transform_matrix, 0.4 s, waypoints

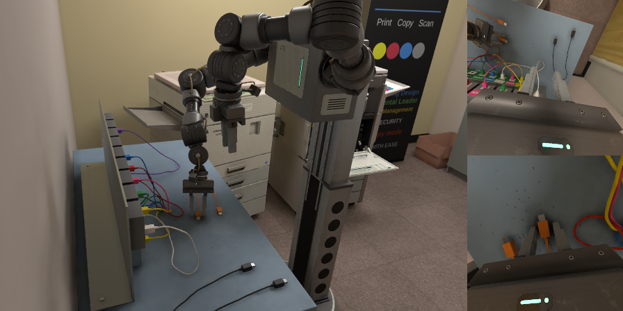R 482 68 15, 12 40 -91, 96 -29 0, 32. L 480 320 392, -9 0 -100, 0 100 0, 32. Base. Camera 828 1154 789, -36 -83 -43, -93 37 6
right matrix: 0.264 0.957 0.118 0.482 0.868 -0.289 0.403 0.068 0.420 -0.004 -0.908 0.015; gripper: 0.032
left matrix: -0.996 0.003 -0.085 0.480 0.003 1.000 0.002 0.320 0.085 0.001 -0.996 0.392; gripper: 0.032
base: 0.000 0.000 0.000

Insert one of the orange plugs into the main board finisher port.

right gripper: 0.000
left matrix: -0.996 0.003 -0.085 0.480 0.003 1.000 0.001 0.319 0.085 0.001 -0.996 0.392
